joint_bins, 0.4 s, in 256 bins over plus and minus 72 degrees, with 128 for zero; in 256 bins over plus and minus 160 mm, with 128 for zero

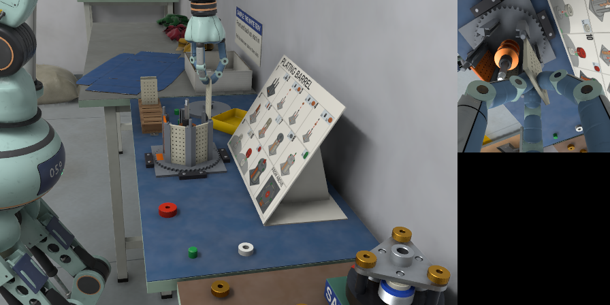R joints -10 8 108 -2 52 50, 430 71 215, 6 0 -100, 77 -63 4, 1, tips 0 -7 146, 9 6 147, -6 2 145. Torso joints 260. Base. Camera 585 -1061 556, -8 90 -43, 99 10 3

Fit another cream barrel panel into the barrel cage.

128 134 134 128 115 127 12 128 128 128 128 127 128 128 128 128 128 128 128 128
